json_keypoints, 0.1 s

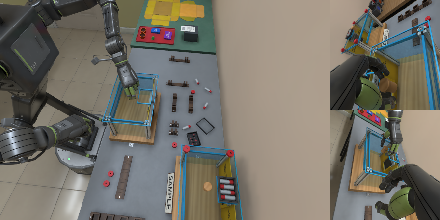R 393 -324 311, 3 8 -100, 42 90 9, 25, tips 15 27 124, 24 66 125, 6 67 125, -10 40 66, -21 39 60. L 500 -44 219, 13 1 -99, -48 88 -6, 45, tips 15 -17 124, 24 -77 125, 7 -76 125, -10 -41 62, -22 -40 56. Base. Camera 701 -570 892, -3 55 -83, 100 9 3
{"right": {"points": [388.7, -333.6, 430.8, 383.5, -343.9, 309.2, 402.2, -303.6, 313.2], "thumb": [15.1, 26.8, 124.5], "index": [23.8, 66.2, 125.1], "middle": [6.4, 66.6, 125.5], "ring": [-9.8, 40.1, 66.0], "little": [-21.0, 39.4, 59.7]}, "left": {"points": [484.1, -44.8, 337.8, 484.1, -15.4, 217.0, 515.1, -72.4, 220.6], "thumb": [15.5, -16.9, 124.0], "index": [24.2, -77.3, 125.2], "middle": [6.7, -76.4, 125.3], "ring": [-9.9, -40.5, 61.6], "little": [-21.6, -40.0, 55.6]}, "base": [0.0, 0.0, 0.000]}

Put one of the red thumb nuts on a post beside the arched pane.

{"right": {"points": [388.5, -333.4, 430.9, 383.3, -343.8, 309.4, 402.1, -303.4, 313.3], "thumb": [15.2, 26.1, 124.4], "ring": [-9.8, 40.1, 65.9], "little": [-20.7, 39.5, 59.8]}, "left": {"points": [483.7, -45.0, 338.5, 484.1, -16.2, 217.7, 514.5, -72.1, 221.3], "thumb": [15.6, -17.6, 124.0], "index": [23.5, -76.4, 125.2], "middle": [6.7, -77.1, 125.6], "ring": [-9.9, -40.5, 64.5], "little": [-21.6, -40.0, 57.6]}}
